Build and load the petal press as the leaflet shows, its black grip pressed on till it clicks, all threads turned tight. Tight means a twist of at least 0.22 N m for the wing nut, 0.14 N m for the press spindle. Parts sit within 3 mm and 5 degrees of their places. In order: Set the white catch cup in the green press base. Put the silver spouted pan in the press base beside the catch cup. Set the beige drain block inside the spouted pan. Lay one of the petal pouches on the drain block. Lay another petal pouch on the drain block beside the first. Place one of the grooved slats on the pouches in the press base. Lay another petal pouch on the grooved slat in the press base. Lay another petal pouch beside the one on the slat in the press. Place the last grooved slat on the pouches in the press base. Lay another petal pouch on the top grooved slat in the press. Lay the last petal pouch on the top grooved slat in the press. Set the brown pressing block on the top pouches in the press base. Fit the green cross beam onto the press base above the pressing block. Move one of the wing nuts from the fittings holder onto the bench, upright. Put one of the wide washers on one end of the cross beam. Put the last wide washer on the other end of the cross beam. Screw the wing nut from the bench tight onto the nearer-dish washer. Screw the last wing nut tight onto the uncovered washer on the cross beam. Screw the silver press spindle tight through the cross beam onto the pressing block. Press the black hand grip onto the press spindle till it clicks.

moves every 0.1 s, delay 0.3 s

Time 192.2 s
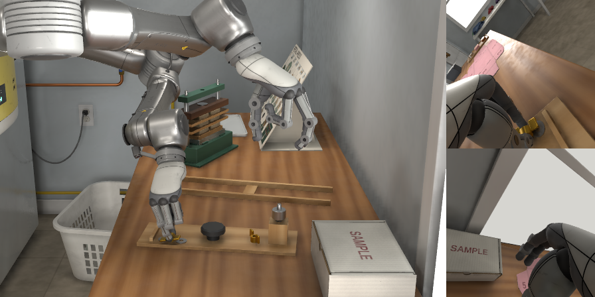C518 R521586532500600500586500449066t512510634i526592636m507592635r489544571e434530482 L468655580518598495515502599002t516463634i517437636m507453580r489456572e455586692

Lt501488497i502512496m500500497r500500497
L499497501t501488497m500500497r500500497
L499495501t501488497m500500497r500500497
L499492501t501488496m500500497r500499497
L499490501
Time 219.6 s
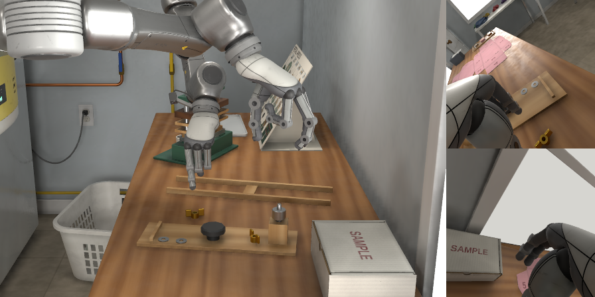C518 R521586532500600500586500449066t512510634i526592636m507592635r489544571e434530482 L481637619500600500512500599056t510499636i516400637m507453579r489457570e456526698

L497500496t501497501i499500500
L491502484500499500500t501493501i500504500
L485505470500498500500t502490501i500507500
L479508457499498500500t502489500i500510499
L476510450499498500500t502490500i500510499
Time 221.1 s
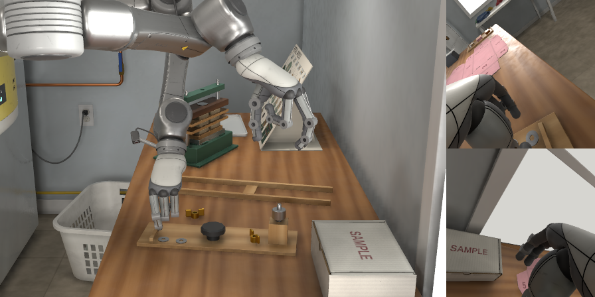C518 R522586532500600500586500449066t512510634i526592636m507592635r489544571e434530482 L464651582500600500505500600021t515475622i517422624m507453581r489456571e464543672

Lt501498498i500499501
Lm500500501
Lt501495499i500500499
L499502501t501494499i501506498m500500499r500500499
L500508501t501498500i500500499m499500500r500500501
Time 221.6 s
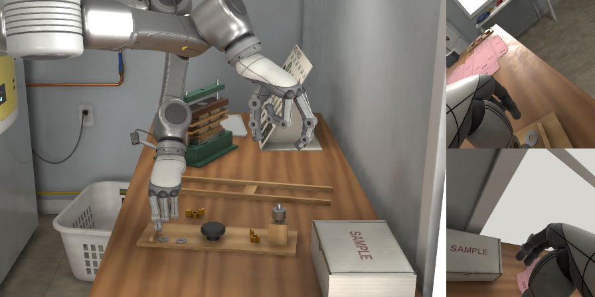C518 R521586532500600500586500449066t512510634i526592636m507592635r489544571e434530482 L464651582500600500505500600024t515478622i517424624m507453580r489456571e464543673

L500513501t500499500i499499500r500500501
L499515501i499497501m500500501
L499515500
L499513500
L499508501
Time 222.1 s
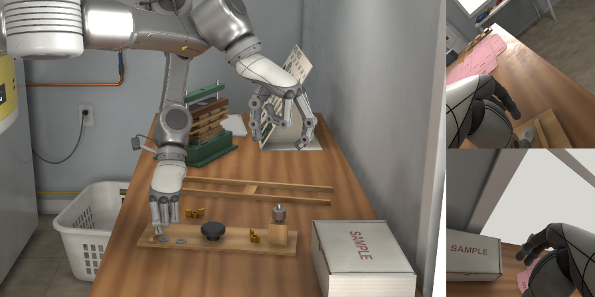C518 R521586532500600500586500449066t512510634i526592636m507592635r489544571e434530482 L464655582500600500506500600019t516474622i517425623m506453580r489456572e465546673

L499503501
hold
hold
Lt500499500
Lt501496500
hold
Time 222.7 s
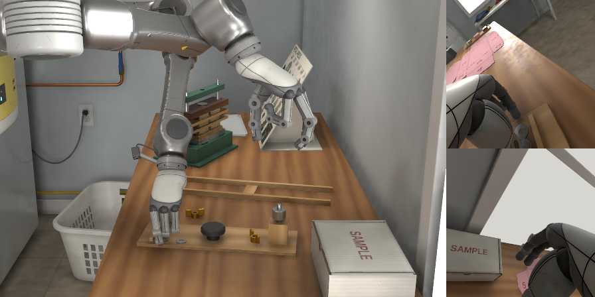C518 R521586532500600500586500449066t512510634i526592636m507592635r489544571e434530482 L464659581500600500505500600019t516474622i517424623m507453581r489456572e465552673

Lt501496500
Lt501496500
Lt501496500
Lt501496500
Lt501496500
Lt501496500
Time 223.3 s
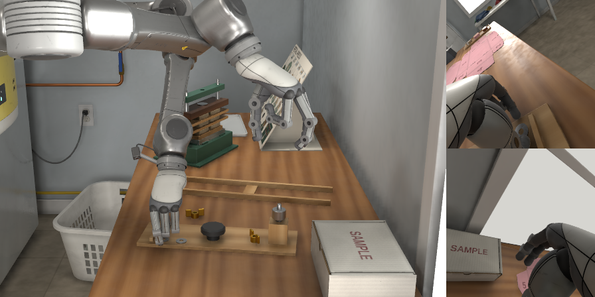C518 R521586532500600500586500449066t512510634i526592636m507592635r489544571e434530482 L464659581500600500506500600013t517468622i517424623m507453581r489456572e465552673

Lt501496500
Lt501496500
Lt501496500
Lt501496500
Lt501496500
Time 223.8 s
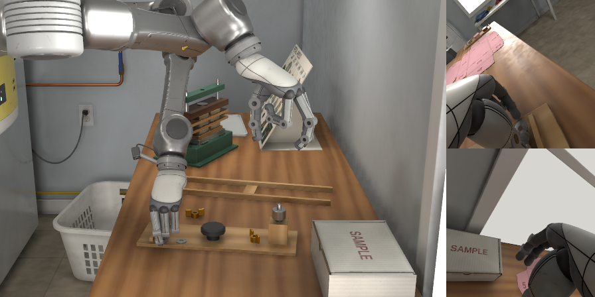C518 R521586532500600500586500449066t512510634i526592636m507592635r489544571e434530482 L464659581500600500506500600007t518462622i517424623m507453581r489456572e465552673

Lt501496500
hold
Lt500499500i500502500m500500499r500500499
Lt500497499i501506499m500500497r500500497
Lm500500496
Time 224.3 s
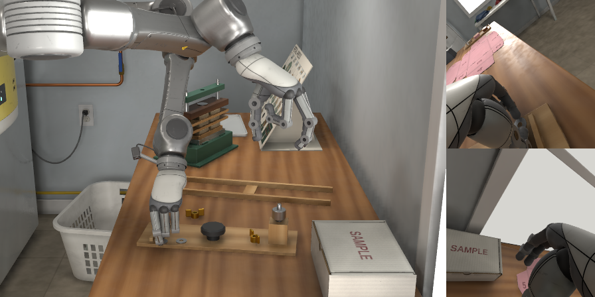C518 R521586532500600500586500449066t512510634i526592636m507592635r489544571e434530482 L464659581500600500505500600002t518457622i517424623m507453581r489456572e465552673

Lr500500497
Lt500497498m500500497r500500497
Lm500500497r500500497
Lm500500497r500500497
Li501505499m500500497r500499497
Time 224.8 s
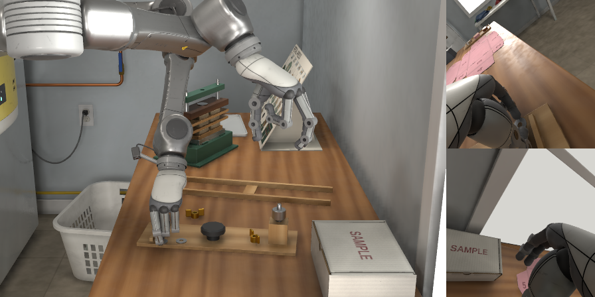C518 R521586532500600500586500449066t512510634i526592636m507592635r489544571e434530482 L464659581500600500505500600002t518457622i517424623m507453576r489456567e465552673

hold
Lr500499499
L499500502m500500501r500500501
L499499502m500500502r500500502
L499498502m500500503r500500503
hold
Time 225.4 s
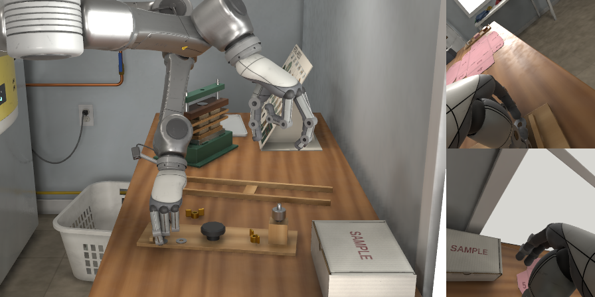C518 R521586532500600500586500449066t512510634i526592636m507592635r489544571e434530482 L464659581500600500505500600002t518457622i517424623m507453572r489455564e465552673

L499498501t500496499i500506498
L499498501t500495499
L499498501t500494498i501507498
L499498501t501492497i502508497m500500499r500500499
Lt501491497i502509497m500500498r500500498
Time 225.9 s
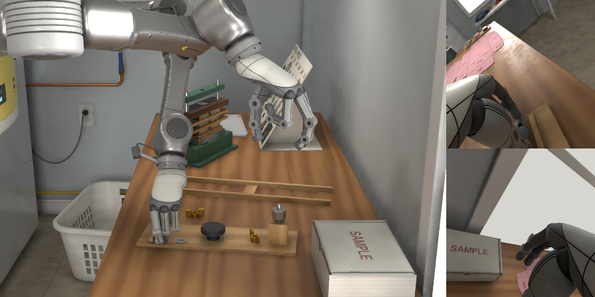C518 R521586532500600500586500449066t512510634i526592636m507592635r489544571e434530482 L464659582500600500505500600002t518457622i517425624m507453575r489455567e465551673

Li501510497m500500497r500500497
Lt501490496i501511496m500500497r500499497
Lt501489495i501512496m500500497r500499497
L499498501
L499495501t501491496i501509497m500499497r500499498
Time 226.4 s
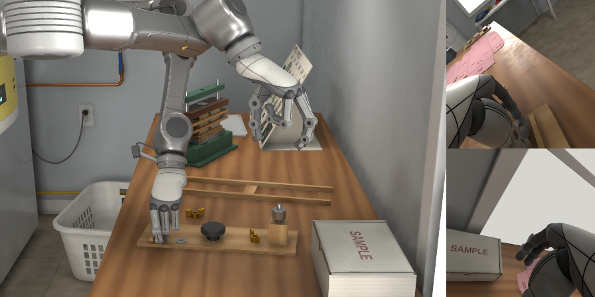C518 R521586532500600500586500449066t512510634i526592636m507592635r489544571e434530482 L464658582500600500505500600002t518457623i517425624m507453572r489455564e465551673

L499490502t501492497i501508498
L500484508500499500500t501493498m500499498
L501478518500498500500t501494498i501507498
L503474535500496500500
L504473549499495500500
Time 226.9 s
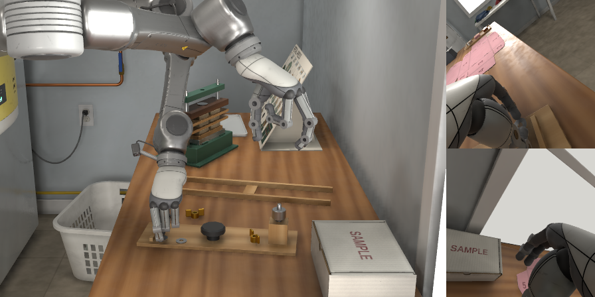C518 R522586532500600500586500449066t512510634i526592636m507592635r489544571e434530482 L464656582500600500505500600002t518457622i517425624m507452568r489453561e464547674

L505473557499494500500
L505475559500493501500t501493497i501508497
L506476559501493501500t501492496i502509497
L506476558501493501500t501491496i502510497
L506477559501493501500t501490495i502511496
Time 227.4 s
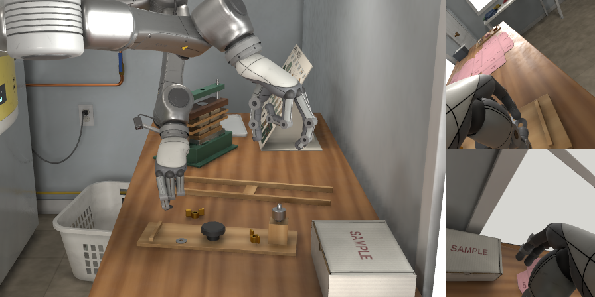C518 R521586532500600500586500449066t512510634i526592636m507592635r489544571e434530482 L466644600501600499498501600003t518457623i517425624m507452568r489453561e460538692

L506477559501494500500t501490496
L506477560501494500500t501490496
L505477560500493501500t501490496
L505477559500492501500
L505477559501492501500e463478526
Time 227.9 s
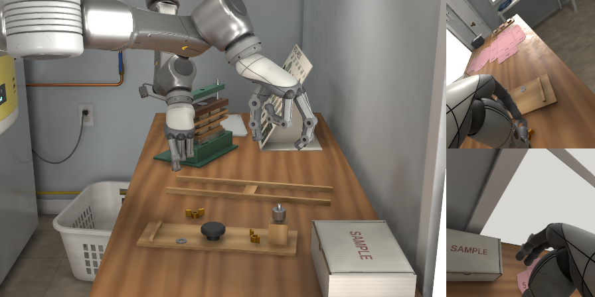C518 R521586532500600500586500449066t512510634i526592636m507592635r489544571e434530482 L470632629501600499486501599002t518457622i518425624m507452568r489453561e446524716

L505477559501491501500e460486529
L503477559501490501500e457495532
L502477560501489501500e454500532
L501476561501488501500e452503530
L499476560501487501500e451506527
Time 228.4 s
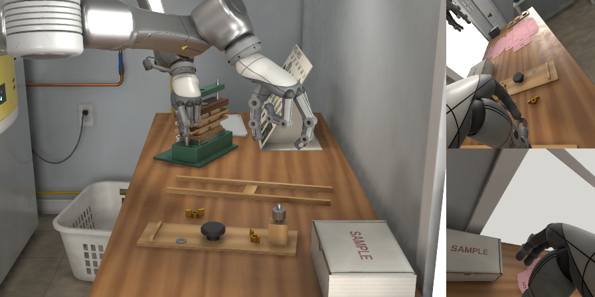C518 R521586532500600500586500449066t512510634i526592636m507592635r489544571e434530482 L472621659501600499473502596002t518457623i518425624m507452568r489453561e425513733

L498475559501485501500e450510525
L496475559501483501500e449515523
L495476558501482501500e451519520
L494481555501483501500e458520515
L495488549501484501500e468516510
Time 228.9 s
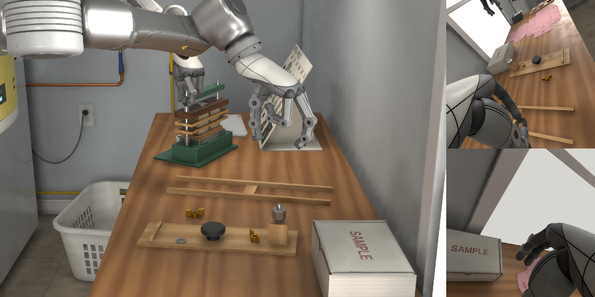C518 R521586533500600500586500449066t512510634i526592636m507592635r489544571e434530482 L473607692501600499450502586002t518457623i518425624m507452568r489453561e392517752

L497501532501489501500e485510505
L498511515
L499511503
L500504499t501494497i501507497r500500499
Lt501495498i501506498m500500501r499500500
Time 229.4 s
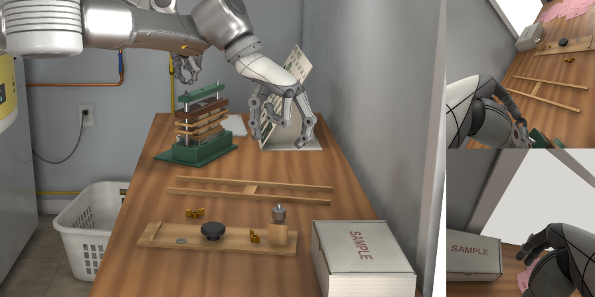C518 R521586533500600500586500449066t512510634i526592636m507592635r489544571e434530482 L470603715500600499430501571002t518457623i517425624m507452568r489453561e377525757

Lr500501501
Lm500500502
Lr500501501
hold
L499498497
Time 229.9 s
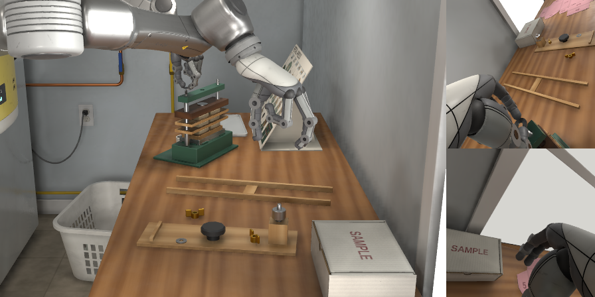C518 R521586533500600500586500449066t512510634i526592636m507592635r489544571e434530482 L471605715500600499430500571003t518457623i518425624m507452568r489454561e378525757

hold
hold
hold
L497500502
L495501505
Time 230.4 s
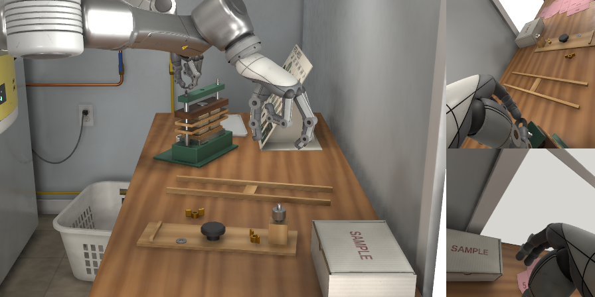C518 R521586533500600500586500449066t512510634i526592636m507592635r489544571e434530482 L471605715500600500430500571003t518457623i518425624m507452570r489455562e378525757

L495501504
hold
hold
hold
hold
L499500499
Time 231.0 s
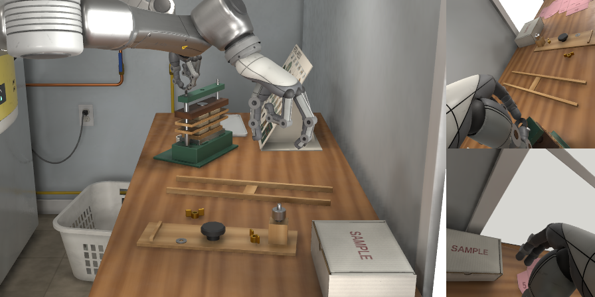C518 R522586533500600500586500449066t512510634i526592636m507592635r489544571e434530482 L469605716500600500430500571003t518457623i518425624m507452570r489455562e376525757

L499502499
L499503499
L499504499
L499505499
L498505499
L498505499
L499505499
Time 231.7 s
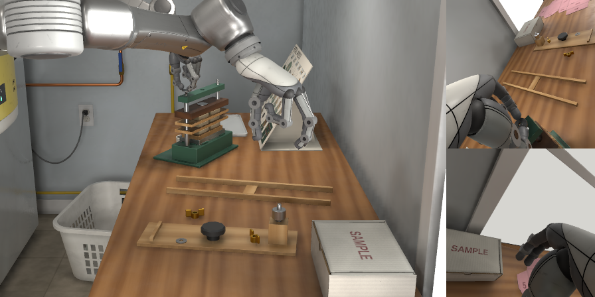C518 R521586533500600500586500449066t512510634i526592636m507592635r489544571e434530482 L470607716500600500430500571003t518457623i518425624m507452570r489455562e377525757

L499504499
hold
hold
Li500505499r500500501
L499498499t501498499i500502499
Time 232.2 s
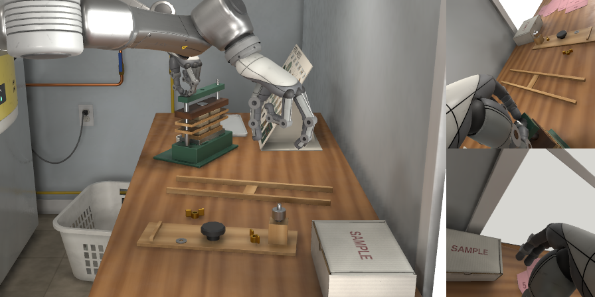C518 R521586533500600500586500449066t512510634i526592636m507592635r489544571e434530482 L469610716500600500430500571003t518457623i518425624m507452570r489455562e378525757

Lt500501500i501500500r500500499
Li501499500r500500499
Lt500501500i500499500
Lt499505500i499497500m500501503r500501503
Lt498511500i498494500m500501506r500501506
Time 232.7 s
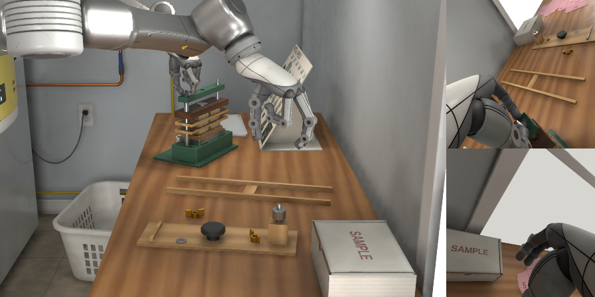C518 R521586533500600500586500449066t512510634i526592636m507592635r489544571e434530482 L469610716500600500430500571003t518457622i518425624m507452570r489455562e378526757

L499497499t498515500i499493501m500500506r500501506e501503501
L499492499i499496500m500500506r500501506
L498487500i500500499m500500504
L499480499i500502499m500501503
L499477499i500502500r500500501
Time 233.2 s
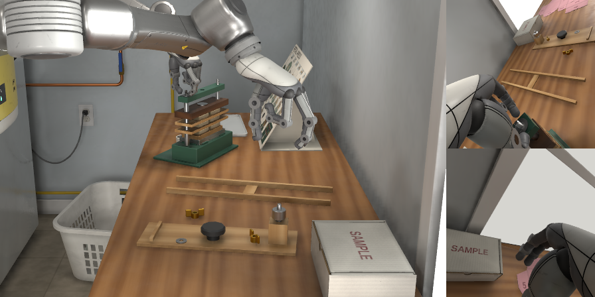C518 R521586533500600500586500449066t512510634i526592636m507592635r489544571e434530482 L470610716500600500430500571019t516470623i516417624m507452576r489456568e377526758

L499476499i500502500m500500501
L498480499i500503500
L499487499
Li500503500
Li500503500
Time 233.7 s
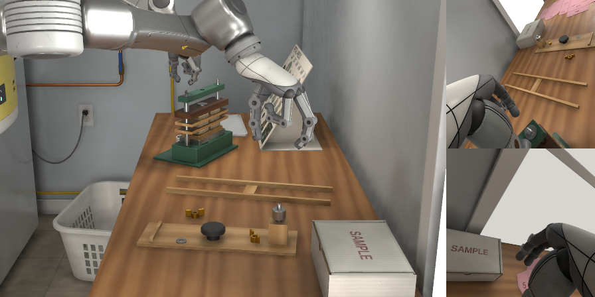C518 R521586533500600500586500449066t512510634i526592636m507592635r489544571e434530482 L469600716500600500430500571021t516474622i517420624m507453580r489457571e374526758

hold
L499500497i500501500
L501504486500501500500
L504509472500503500500
L507515457500505500500
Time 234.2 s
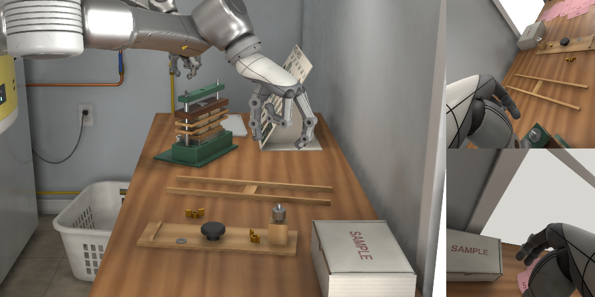C518 R522586533500600500586500449066t512510634i526592636m507592635r489544571e434530482 L470598716500600500430500571019t516474622i517424624m507453580r489457571e374525758

L509519448500506499500
L509521442500507499500
L509521441500507499500
L509520442500506500500e555497482
L508521442500506500500e557497477
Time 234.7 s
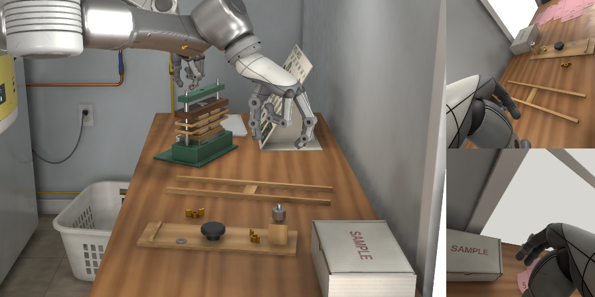C518 R522586533500600500586500449066t512510634i526592636m507592635r489544571e434530482 L473605698500600500435500576019t516474623i517424624m507453580r489457571e390525755

L509521441500507499500
L508521441500507499500
L507520441500506499500
L505520441500505499500
L503519441499504499500
